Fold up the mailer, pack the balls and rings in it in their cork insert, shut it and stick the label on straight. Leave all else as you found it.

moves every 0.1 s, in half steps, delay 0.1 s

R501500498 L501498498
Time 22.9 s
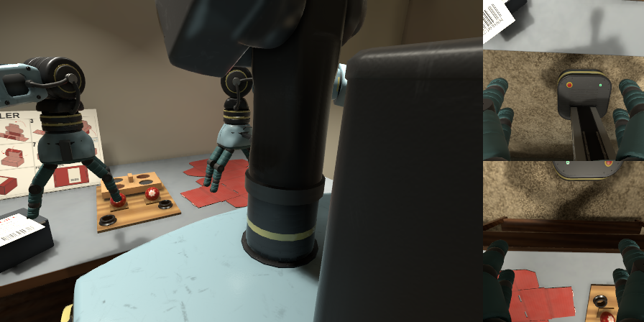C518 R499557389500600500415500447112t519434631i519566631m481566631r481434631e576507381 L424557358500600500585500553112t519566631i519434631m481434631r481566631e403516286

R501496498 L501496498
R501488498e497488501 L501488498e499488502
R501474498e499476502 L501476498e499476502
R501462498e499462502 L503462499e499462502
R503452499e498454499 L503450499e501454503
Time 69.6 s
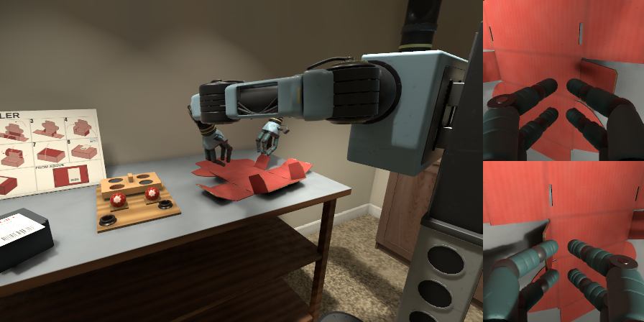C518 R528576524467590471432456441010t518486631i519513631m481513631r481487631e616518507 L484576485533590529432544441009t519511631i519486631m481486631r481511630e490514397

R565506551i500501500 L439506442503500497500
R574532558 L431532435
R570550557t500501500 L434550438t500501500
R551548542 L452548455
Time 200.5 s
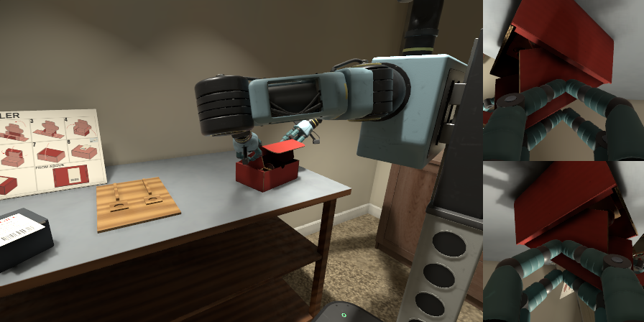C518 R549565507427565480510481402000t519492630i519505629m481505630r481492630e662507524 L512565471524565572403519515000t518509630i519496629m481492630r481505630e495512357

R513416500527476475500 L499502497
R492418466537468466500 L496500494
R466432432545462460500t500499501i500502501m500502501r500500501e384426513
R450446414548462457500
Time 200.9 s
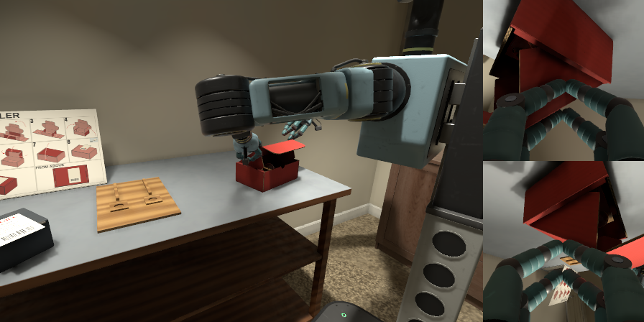C518 R551553507438576481521493402000t519493630i519506630m481505630r481492630e661502525 L512565471523565572403518515000t518509630i519496629m481492630r481505630e495512356

R443456404548460457500i500501501
R442460401548460457500i500501501m500502500
R443460399547460459500t500505497i500491495m500489494r500510495 Lt500498500
R446466402547462461500t500513492i500480487m500478486r500521487
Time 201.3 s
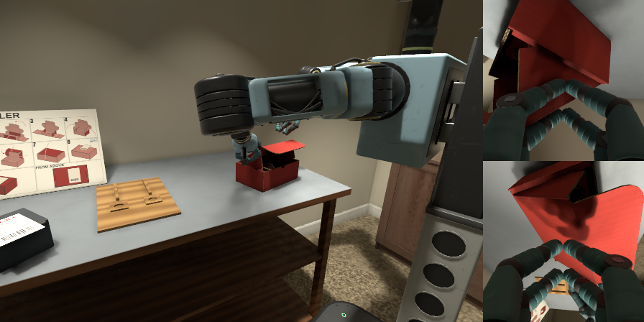C518 R542545491464593494545512412000t519492631i519508631m481507631r481492631e633487523 L511565471523565572403518515000t518509630i519495630m481492630r481505630e495512356

R457498414538468468500t500518489i500472481m500471480r500528481
R467530434526478477500t500511493i500482489m500480488r500519488 L503500499
R483534463514488488500t500504498i500492496m500490495r500509495 Lt500498499
Rt500497501i500502501m500499500r500499500
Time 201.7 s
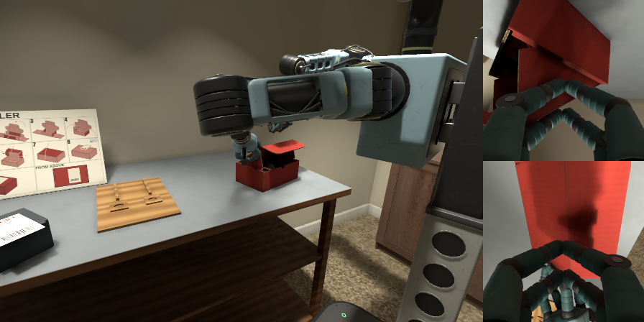C518 R533544476484598513565520427000t519494629i519504629m481505629r481494629e607480509 L511565470523565572403519514000t518508630i519495630m481492630r481505630e495512356

Rm500500499r500499500
Ri500502500m500500499 Li500503499
Rt500503499i500496498m500495497r500505497
Rt500511494i500484490m500483490r500517490
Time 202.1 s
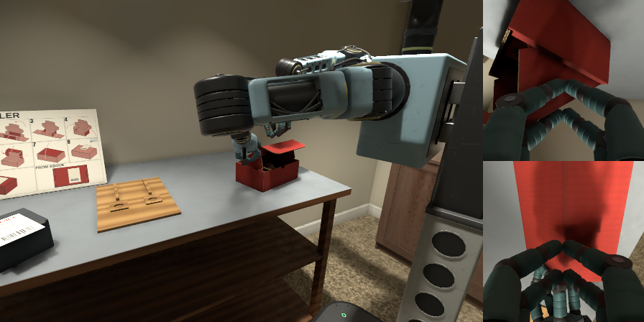C518 R532546475486598515568521429000t519491630i519507629m481506629r481492630e604481507 L511565470523565572403519515000t518508630i519494630m481492630r481505630e495512356

Rt500518490i500475483m500474482r500526482
R504500501t500514492i500480487m500478486r500521486
Rt500507497i500489494m500488493r500512493
Rt500499500i500499499m500498499r500502499
R502500501t500496502i500504502m500502501r500497501 Lt500498500
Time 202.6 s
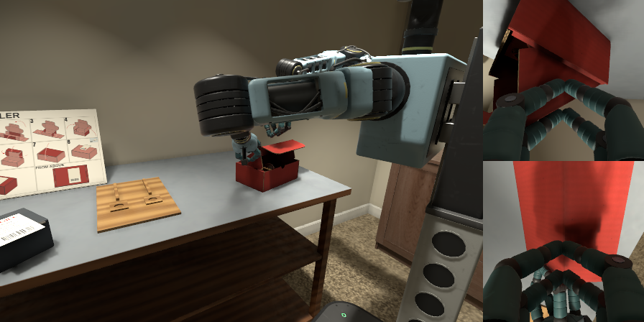C518 R532546475486598515567521429000t519494628i519504628m481504628r481493628e604481507 L511565470523565572403519515000t518508630i519494630m481492630r481505630e495512356

Rt500497501i500503501m500502501
Lm500502499
Rt500507497i500490495m500490495r500510495 Lr500497498
Rt500515492i500479487m500479486r500522487
Rt500518490i500475484m500475483r500525483 Lt500498499
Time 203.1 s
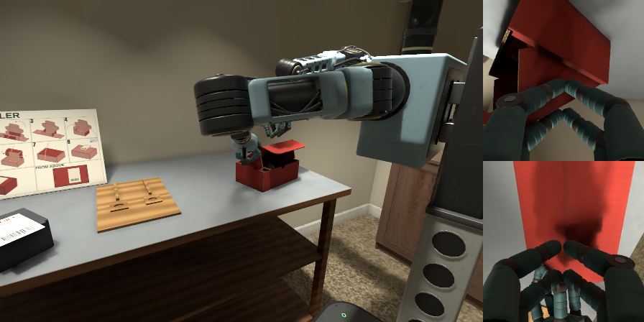C518 R532546475486598515567521429000t519491629i519506629m481506629r481492629e604481507 L511566470523565572403519514000t518508631i519494630m481492630r481505630e495512356

Rt500513494i500482489m500481488r500519488
Rt500506497i500491495m500491494r500510494 Lr500497499
Rt500499501i500501500m500500499r500501500 Lt500498499
Rt500496501i500504501m500504501r500497501
Ri500504501r500497501
R504502499t500494502i500506502m500506502r500493502
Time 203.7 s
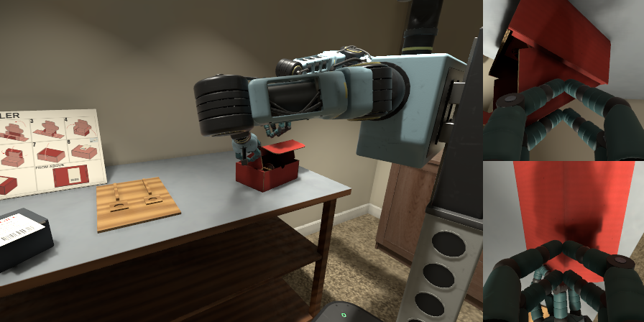C518 R532546475486598515567521429000t519491629i519507628m481507628r481492628e604481507 L511566470523565572403519515000t518507630i519494630m481492630r481506630e495512356

R507510498t500483503i500518504m500519504r500482504
R507514498t500472502i500531503m500532503r500470503
R507518498t500472500i500531501m500532501r500471501e500502500
R508522496501500503500t500482499i500522499m500522499
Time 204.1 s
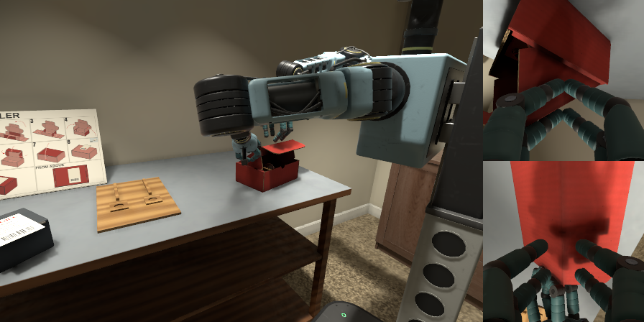C518 R533548475486598515568521429039t519471632i519526632m481526632r481472632e604481507 L511566470523565572403519515000t518507630i519494630m481492630r481506630e495512356

R508526496504500506500i500510499m500510499r500490499
R505526497506498508500t500498500 L483482501492496491500
R502520501508500509500r500499500 L454456504482490477500
Rt500501500r500501500 L432458516476484465500
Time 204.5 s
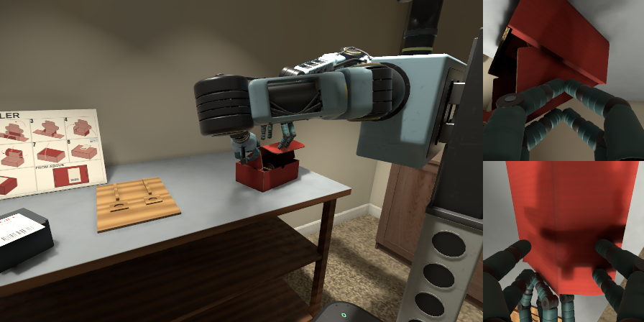C518 R533553474483597518567525430066t519459631i519541631m481541631r481458631e604481507 L509564470524566571403522512000t518507630i519494630m481492630r481505630e495512356

R501504503503500503500m500499500 L422492531473482460500
Ri500499500 L421532543471480459500
Rm500498500 L424556551471480459500
R502500501i500498500r500501500 L443568559471480459500
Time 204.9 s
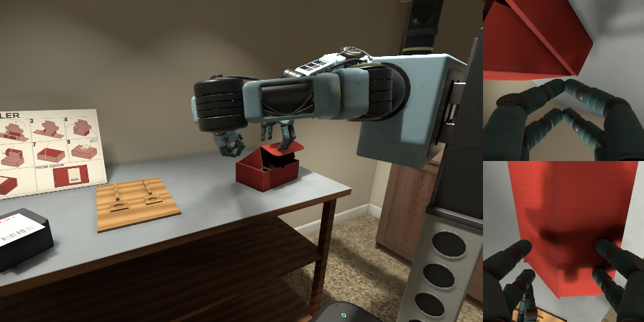C518 R533554474481596519567527431066t519459631i519541631m481541631r481459631e604481507 L495564476534570562412546496000t518507630i519494630m481492630r481505630e493512366

Rm500497500 L469572568471478459500
R502504501502500501500 L505568575471478461500
R501512503503500503500 L540560578471478461500
R499518504 L563552577469480460500
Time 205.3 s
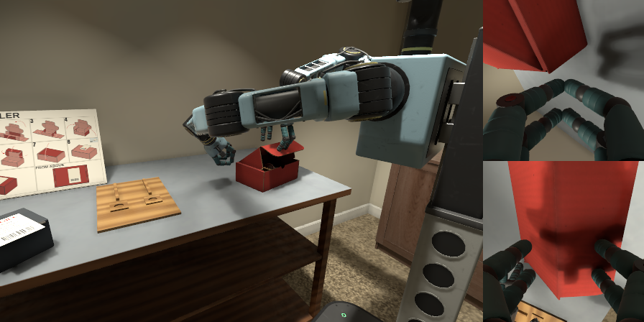C518 R533554475481596520567528431064t519459631i519540631m481540631r481459631e604481507 L490576488546570555429566476000t518507630i519494630m481492630r481505630e495519387

R498520508500500500500 L574548575469480460500
R495520509497500497500 L567534553476484469500m500503499
R492522512494500494500i500501500 L548520520
R490522511492500493500 L527506496r500496498
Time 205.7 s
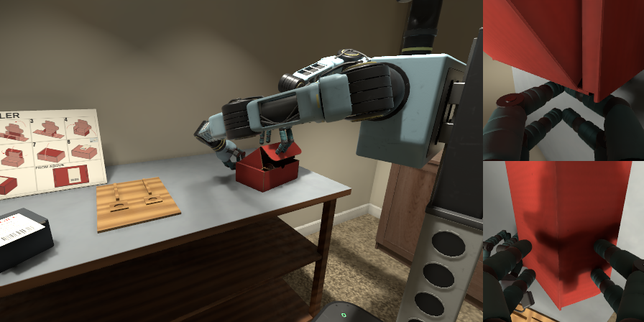C518 R532558476482596519567527430064t519459631i519539631m481539631r481460631e603483507 L502584500557567548448574458000t518507630i519494630m481492630r481505630e503524406

R488522511492500493500 L511500491500498500500
R487518513494500494500m500499500
R489516515494500494500 Lr500496499
R489516515489500490500i500499501
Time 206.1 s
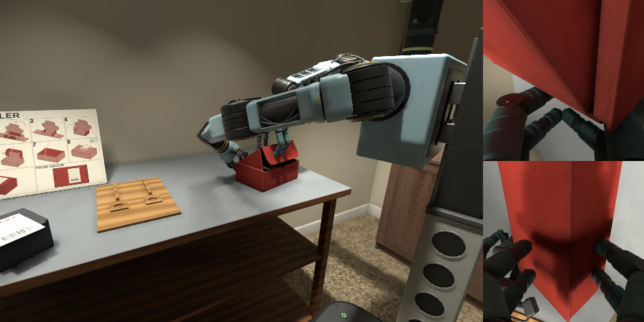C518 R530561478487598514568519429066t519459631i519541631m481541631r481460631e601487507 L504584499557567549449575457000t518507630i519494630m481492630r481505630e502525405

R489520513481500481500
R493522508482500484500
R499520502494500494500i500497501
R505516497504500506500i500496500m500496501
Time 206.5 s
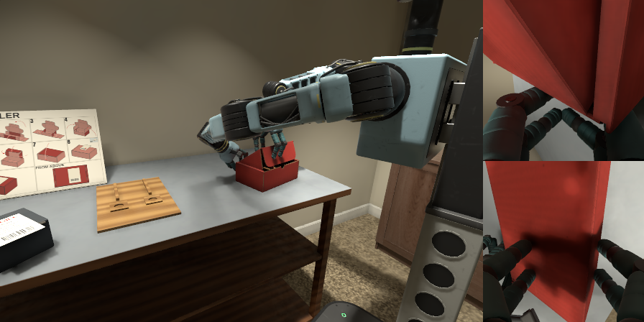C518 R528565479496600504569506428067t519459631i519543631m481542631r481460631e599492507 L504584499557567549449575457000t518507630i519494630m481492630r481505630e502525405

R508514494511500512500
R509514492514500515500t500503500m500494501r500505500
R511516491516500516500t500506499i500492499m500490499r500510499
R511516491513500513500
